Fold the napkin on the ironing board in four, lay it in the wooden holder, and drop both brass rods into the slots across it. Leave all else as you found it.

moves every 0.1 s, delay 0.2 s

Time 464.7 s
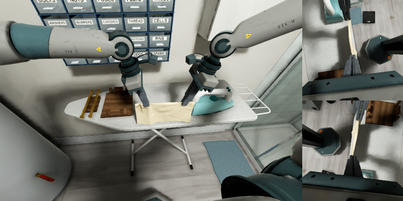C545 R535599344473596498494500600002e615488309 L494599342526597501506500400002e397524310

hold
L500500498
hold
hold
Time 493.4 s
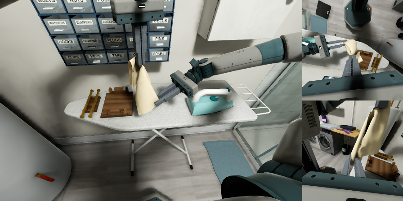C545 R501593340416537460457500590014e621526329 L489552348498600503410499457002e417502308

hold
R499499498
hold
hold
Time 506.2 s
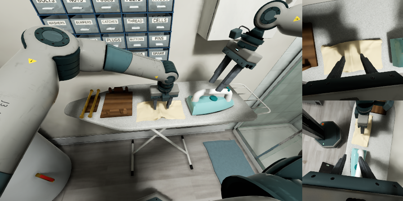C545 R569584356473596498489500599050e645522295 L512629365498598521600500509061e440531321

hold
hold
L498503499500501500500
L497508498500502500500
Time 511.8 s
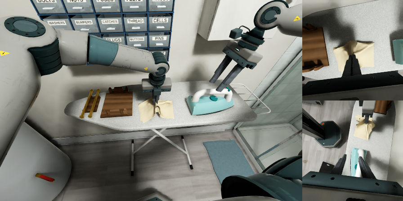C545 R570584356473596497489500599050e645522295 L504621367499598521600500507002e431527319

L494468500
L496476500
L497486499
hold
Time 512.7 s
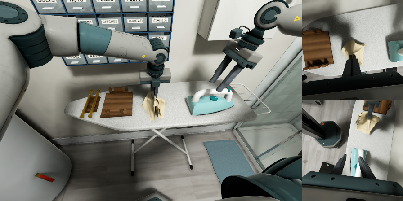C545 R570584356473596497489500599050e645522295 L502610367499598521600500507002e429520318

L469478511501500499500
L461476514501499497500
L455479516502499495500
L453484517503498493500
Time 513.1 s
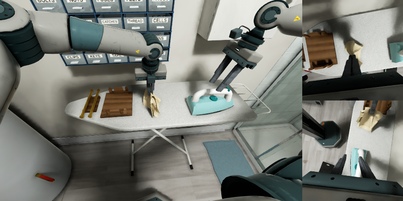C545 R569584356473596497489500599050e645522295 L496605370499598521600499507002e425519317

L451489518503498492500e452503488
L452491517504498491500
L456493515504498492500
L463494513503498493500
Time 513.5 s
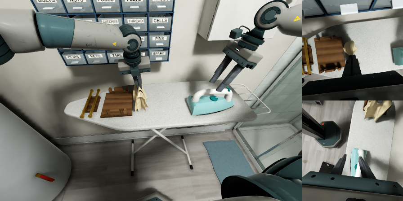C545 R570584356473596497489500599050e645522295 L481601376506597524599491509002e410518313

L475496508502499495500
L487497504
hold
hold
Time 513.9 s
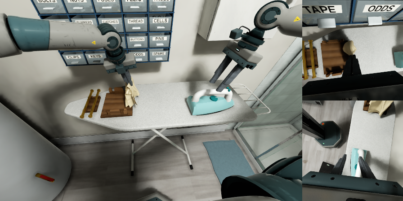C545 R570584356473596497489500599050e646523295 L470599381513595527598483510002e397520309

hold
hold
hold
hold
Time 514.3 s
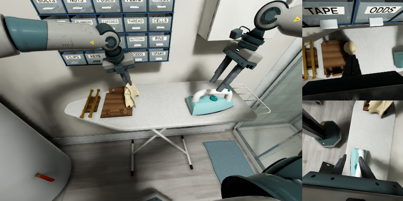C545 R570584356473596497489500599050e646523295 L470599381514595527598483510002e395521309

hold
hold
hold
hold
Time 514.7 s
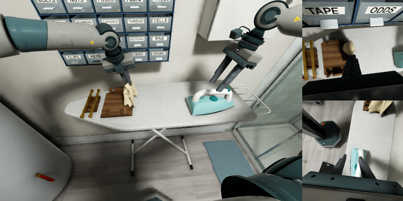C545 R570584356473596497489500599050e646523295 L470599381514595527598483510002e395521309

hold
hold
hold
hold
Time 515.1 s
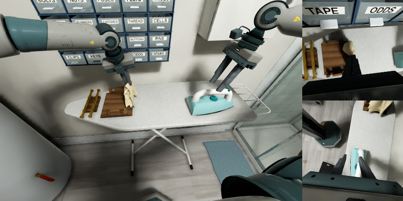C545 R570584356473596497489500599050e646523295 L470599381514595527598483510002e395521309

hold
hold
hold
hold
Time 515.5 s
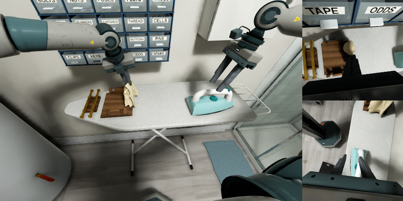C545 R570584356473596497489500599050e646523295 L470599381514595527598483510002e395521309

hold
hold
hold
hold
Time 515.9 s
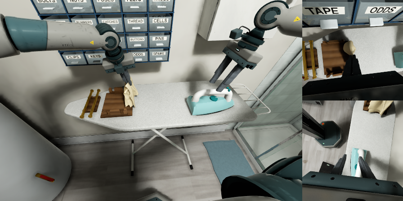C545 R570584356473596497489500599050e646523295 L470599381514595527598483510002e395521309

hold
hold
hold
hold
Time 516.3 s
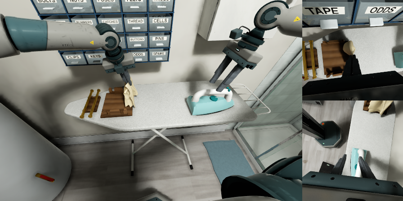C545 R570584356473596497489500599050e646523295 L470599381514595527598483510002e395521309

hold
L498500498
L489504498501500496500
L479510497501500493500
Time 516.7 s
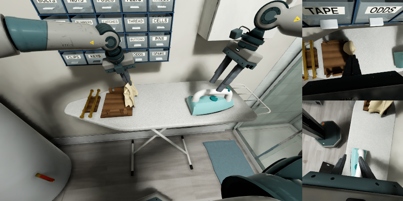C545 R570584356473596497489500599050e646523295 L470599381514595527598483510002e395521309

L470516496501500489500
L465521495502500487500
L464525495502500485500
L464528495502500484500
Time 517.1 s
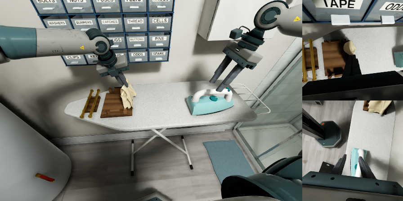C545 R570584356473596497489500599050e645523295 L463603380521594528596476510002e388524306

L465530495502500483500
L466531495502500483500
L466531495502500485500
L467531495502500487500
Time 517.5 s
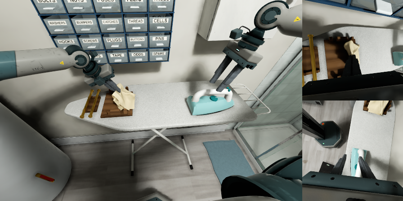C545 R570584356473596497489500599050e646523295 L452612379537588530591459509002e372537298

L468530496501500491500
L469529496
L471527496
L474523496500500499512
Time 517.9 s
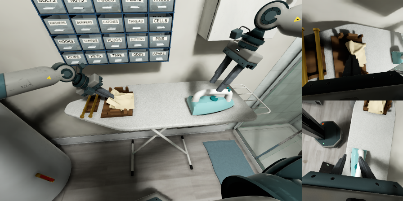C545 R570584356473596497489500599050e646523295 L442622378549582531584446508002e361552290

L480516496
L486508497
hold
hold
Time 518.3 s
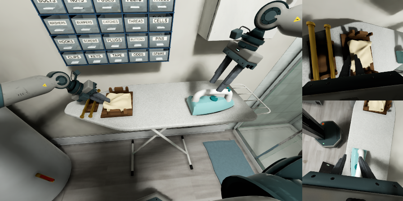C545 R570584356473596497489500599050e646523295 L434630378550581531583445508014e357558285

hold
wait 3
L494491495
L488482492501500501518e494486494
L482476492501500507500e494474493
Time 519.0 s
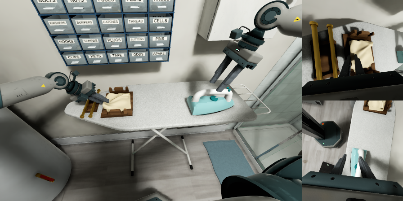C545 R570584356473596497489500599050e646523295 L432630377550581531583445508014e356559285

L478475494501500514500e500466500
L475477498501499523500
L473482502501498530500
L472489505502498532500
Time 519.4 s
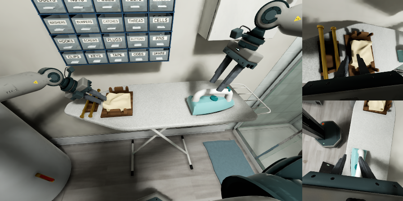C545 R570584356473596497489500599050e646523295 L428624376545584531586450508032e355552282

L473496506502498531500
L474506505501499526500
L477512504501499521500
L483512502501499514500
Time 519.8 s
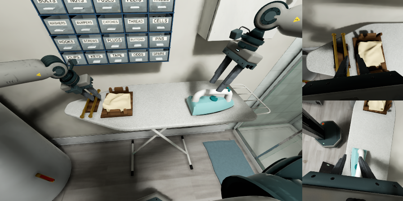C545 R570585356473596497489500599050e646523296 L419620377515593534598481509032e360539287

hold
hold
hold
hold
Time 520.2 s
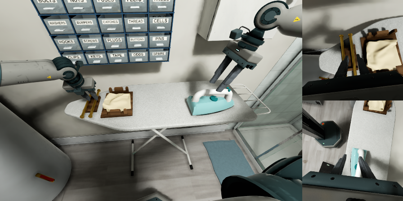C545 R570584356473596497489500599050e646523295 L413624378497594535600500510032e364536291

hold
L500508499499500500500
L500516500
L501522500499501499500
L501522500
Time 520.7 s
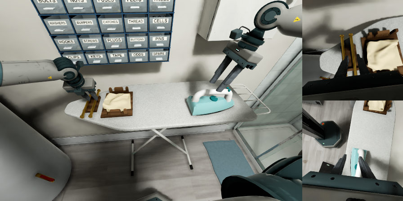C545 R570584356473596497489500599050e646523295 L413624378496594535600500510032e364536292

L500516499e504507505
L500508499e504502504
L500502499500500500500e503501503
L500499499500500500468
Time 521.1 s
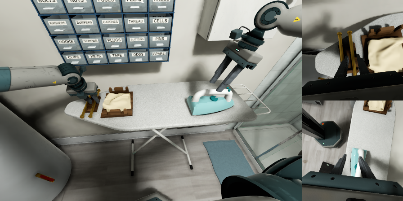C545 R570584356473596497489500599050e646523295 L414631379497594534600500509032e365540293

hold
hold
hold
hold
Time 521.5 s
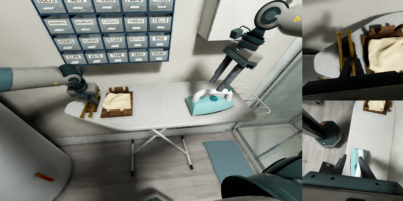C545 R570584356473596497489500599050e646523295 L414632379497594534600500509013e365540293

hold
L499489499
L500477498
L505462499
L513456499
L529466499
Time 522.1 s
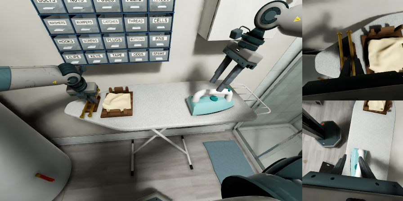C545 R570584356473596497489500599050e646523295 L414630379497594534600500509013e365539293

L544481499e525486519
L553495499
L553500500
L544504500
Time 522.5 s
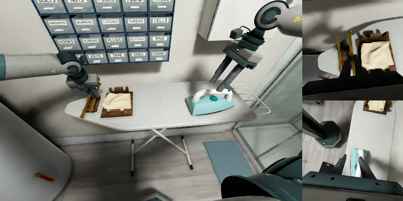C545 R570584356473596497489500599050e646523296 L421619379497594534600500509013e369532295

L532506499
L518505498
hold
hold
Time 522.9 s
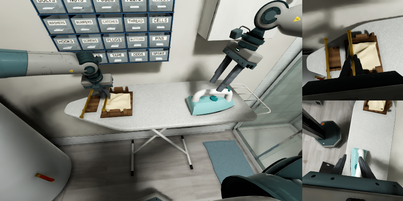C545 R570584356473596497489500599050e646523295 L436620379497594533600500509013e378532301

hold
L500499499
hold
L500504499
L501512498
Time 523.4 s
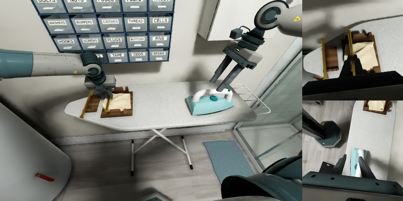C545 R570584356473596497489500599050e646523295 L439621379497594534600500509013e379532303

L501521498
L500525498
L499522499e504511505
L499513499e504506504
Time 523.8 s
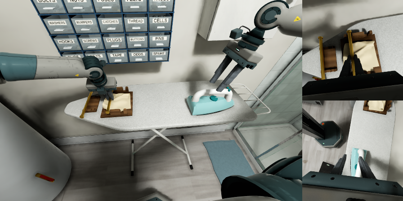C545 R570584356473596497489500599050e646523295 L439625379497594533600500509013e379534303

L500506499501500500519e502503502
hold
hold
hold
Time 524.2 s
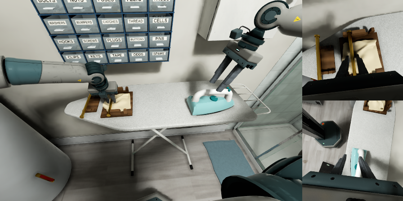C545 R570584356473596497489500599050e646523295 L439630379497594534600500509032e380537304

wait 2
L499487499
L497476499
L486467498
L472467497
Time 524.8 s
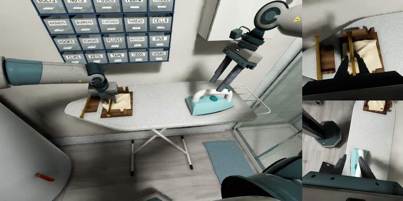C545 R570584356473596497489500599050e646523295 L439630379497594534600500509032e380537304

L457475497
L446485497
L440494497e470500474
L439497497
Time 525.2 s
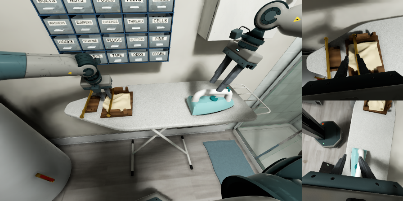C545 R570584356473596497489500599050e646523295 L432620379497594534600500509032e374532299

L442500497
L448504497
L461512497
L475518498
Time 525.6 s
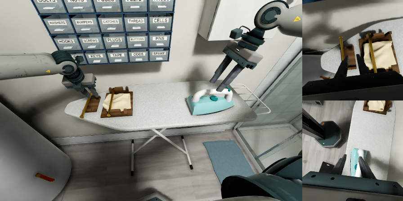C545 R570584356473596497489500599050e646523295 L413618379497594534600500509032e364532290

L487515498
hold
hold
hold
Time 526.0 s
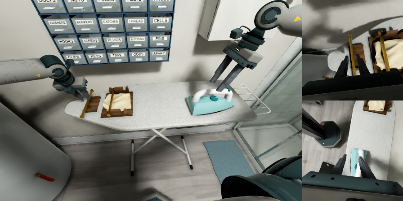C545 R570584356473596497489500599050e646523295 L403623378497594534600500509032e360536287

hold
hold
L499508499
L500516499
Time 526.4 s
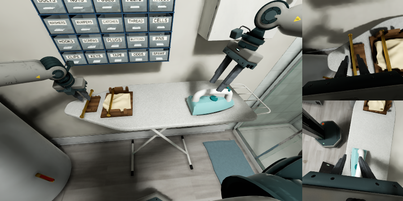C545 R570584356473596497489500599050e646523295 L402624378497594534600500509032e359536286

L500522499
L500522499500501500500
L499516499
hold
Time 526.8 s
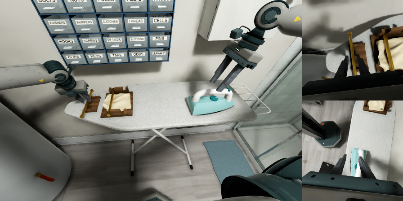C545 R570584356473596497489500599050e646523295 L402629378497594534600500509032e360539287

hold
L500500499500500500468
hold
hold
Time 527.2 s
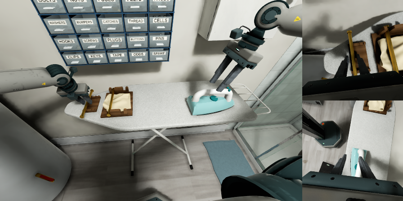C545 R570584356473596497489500599050e646523295 L402632378497594534600500508032e360541288

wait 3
L500486498e502491501
L502473498e502483499
L511460499
L524457499
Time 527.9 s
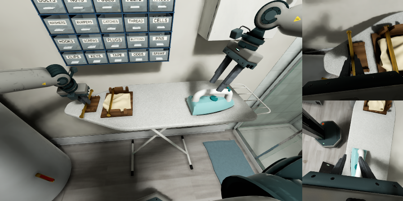C545 R570584356473596497489500599050e646523295 L402632378497594534600500508013e360541288

L541468501
L555483502
L564495503
L568499503e540495534
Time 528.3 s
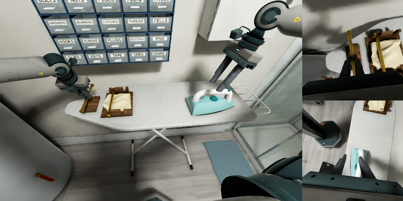C545 R570584356473596497489500599050e646523296 L409619378497594534600500508013e363533289

L569501503e543495534
L568500502
L567501502
L564501502
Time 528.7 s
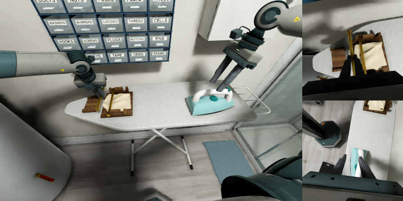C545 R570584356473596497489500599050e646523295 L430619380497594534600500508013e374531299

L553504502
L539505501501500500500
L522504499
hold
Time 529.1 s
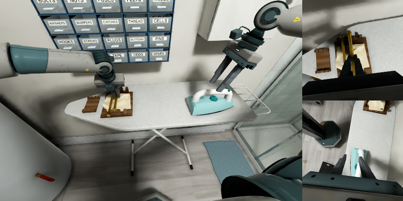C545 R570585356473596497489500599050e646523295 L451620381497594533600500508013e388531308

hold
hold
L500499499
hold
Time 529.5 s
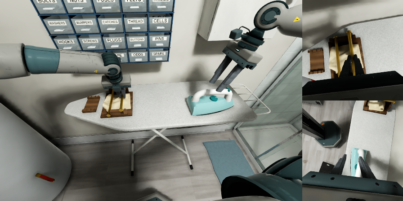C545 R570584356473596497489500599050e646523295 L457621381497594534600500508013e392532310

L500504499
L499512499
L499520499
L499524499e505514505
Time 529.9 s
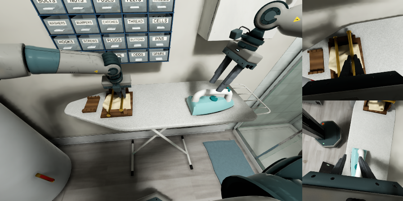C545 R570585356473596497489500599050e646523295 L457621381497594534600500508013e392532311

L500521499
L500514499
L499506499500500500519
hold
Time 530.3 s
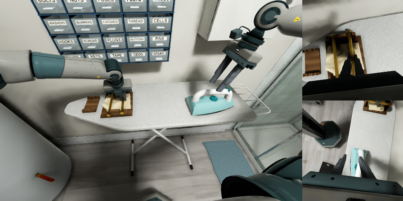C545 R570584356473596497489500599050e646523295 L457628381497594534600500508013e393536312

hold
hold
hold
hold
